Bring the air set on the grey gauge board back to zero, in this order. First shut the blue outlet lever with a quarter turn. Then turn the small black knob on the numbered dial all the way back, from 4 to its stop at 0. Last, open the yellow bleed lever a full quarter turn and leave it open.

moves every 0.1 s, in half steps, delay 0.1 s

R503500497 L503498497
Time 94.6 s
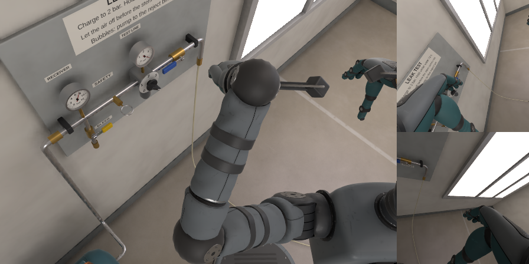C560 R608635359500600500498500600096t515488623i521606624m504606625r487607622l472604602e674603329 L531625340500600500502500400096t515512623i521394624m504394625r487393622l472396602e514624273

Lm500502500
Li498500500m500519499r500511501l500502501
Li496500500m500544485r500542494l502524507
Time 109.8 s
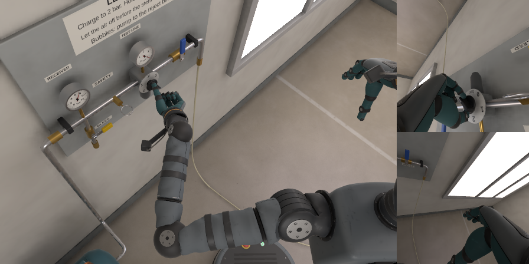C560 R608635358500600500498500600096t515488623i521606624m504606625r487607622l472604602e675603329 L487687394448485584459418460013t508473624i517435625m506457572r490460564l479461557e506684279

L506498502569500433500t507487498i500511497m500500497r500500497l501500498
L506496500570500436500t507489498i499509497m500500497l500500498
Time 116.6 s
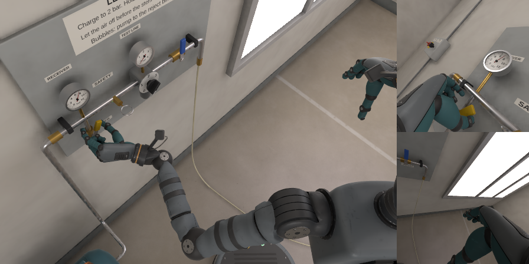C560 R608635359500600500498500600096t515488623i521606624m504606625r487607622l472604602e674603329 L442694360429500570568528568028t516485625i515427625m506456574r490460566l479461560e521707284

L481498473512498489500t505474494
Lt504475494
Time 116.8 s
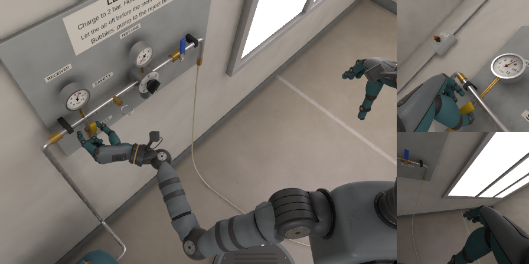C560 R608635359500600500498500600096t515488623i521606624m504606625r487607622l472604602e674603329 L441694358429500571569520569024t518481625i515427625m506456574r490460566l479461560e521707283

L493496483
Lt503475494
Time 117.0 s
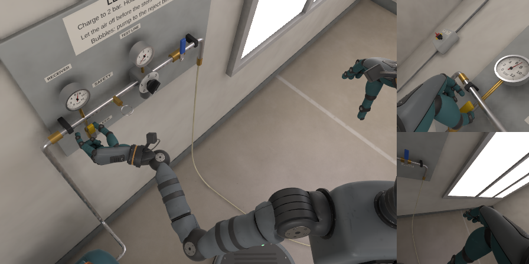C560 R608635359500600500498500600096t515488623i521606624m504606625r487607622l472604602e674603329 L440694358430500571570518569024t518481625i515427625m506456574r490460566l479461560e521707283

hold
L493498483t502475493
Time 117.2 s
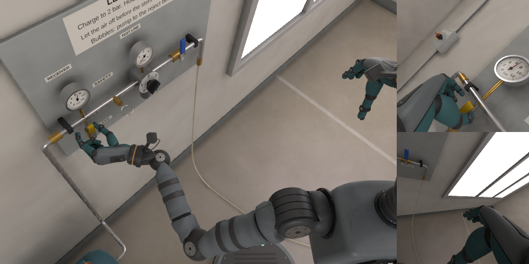C560 R608635359500600500498500600096t515488623i521606624m504606625r487607622l472604602e674603329 L440694358430500571570518569024t518481625i515427625m506456574r490460566l479461560e521707283

hold
Lt502474493
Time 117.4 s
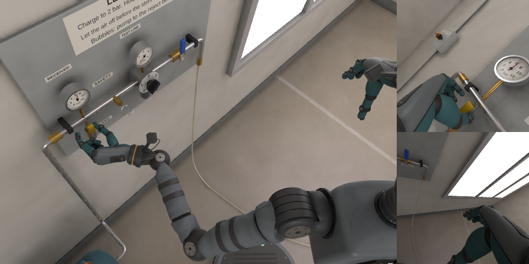C560 R608635359500600500498500600096t515488623i521606624m504606625r487607622l472604602e674603329 L440694358430500571570518569024t517481625i515427625m506456574r490460566l479461560e521707283

L492498485
Lt501474493
